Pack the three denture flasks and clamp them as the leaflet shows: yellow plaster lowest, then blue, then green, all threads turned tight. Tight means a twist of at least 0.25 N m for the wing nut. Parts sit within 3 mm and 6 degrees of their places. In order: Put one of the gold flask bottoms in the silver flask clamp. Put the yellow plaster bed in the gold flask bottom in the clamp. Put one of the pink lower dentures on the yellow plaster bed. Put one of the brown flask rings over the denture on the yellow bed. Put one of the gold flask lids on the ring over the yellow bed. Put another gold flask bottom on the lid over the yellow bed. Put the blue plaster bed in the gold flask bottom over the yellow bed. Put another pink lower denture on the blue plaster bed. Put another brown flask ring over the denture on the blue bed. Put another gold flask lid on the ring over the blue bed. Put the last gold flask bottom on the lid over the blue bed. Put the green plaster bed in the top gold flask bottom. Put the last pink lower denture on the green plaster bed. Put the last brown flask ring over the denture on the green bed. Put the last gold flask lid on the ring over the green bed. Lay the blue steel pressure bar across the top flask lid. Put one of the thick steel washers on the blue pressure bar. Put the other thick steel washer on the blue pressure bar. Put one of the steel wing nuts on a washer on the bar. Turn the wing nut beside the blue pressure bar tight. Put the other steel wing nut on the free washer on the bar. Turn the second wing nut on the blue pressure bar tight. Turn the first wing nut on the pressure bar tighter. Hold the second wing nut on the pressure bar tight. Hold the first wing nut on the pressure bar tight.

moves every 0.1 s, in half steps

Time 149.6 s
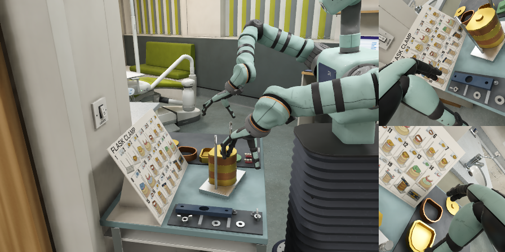C520 R526599544499600499406499534080t513477596i518601597m504601598e571517597 L531592436499600501571501430081t513510603i518411604m503410605e614531397

R492580562501488498500t500501501i500497502
R492582562500488500500t500506503i500495502m500498501
R491584560500488500500t500501501i500501500m500501500
R489586556500488500500
R488588549500490500500t500498499
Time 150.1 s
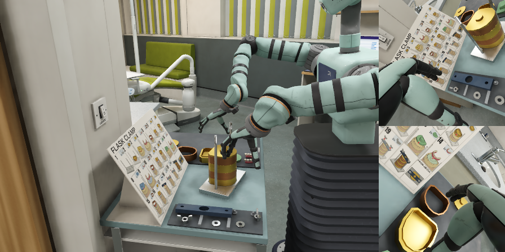C520 R522623559500600499403501523080t513479597i518600598m503601598e569534610 L531592436499600501571501430081t513510603i518411604m503410605e615531397

R491586541502494501500
R494574531
R497554517499498502500e497540501
R499532509
R500514504
